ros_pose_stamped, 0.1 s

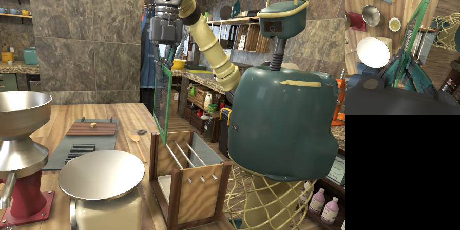R 618 230 460, 1 0 -100, -100 1 -1, 5. Base. Camera 744 831 557, -25 -91 -34, -97 24 8
pose: {position: {x: 0.6182, y: 0.2300, z: 0.4603}, orientation: {x: -0.703, y: 0.712, z: -0.004, w: 0.001}}
gripper: {position: 0.0046}
base: {forward: 0.0000, left: 0.0000, turn_left: 0.000}

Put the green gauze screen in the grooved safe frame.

pose: {position: {x: 0.6029, y: 0.2433, z: 0.4361}, orientation: {x: -0.733, y: 0.680, z: -0.004, w: 0.001}}
gripper: {position: 0.0000}
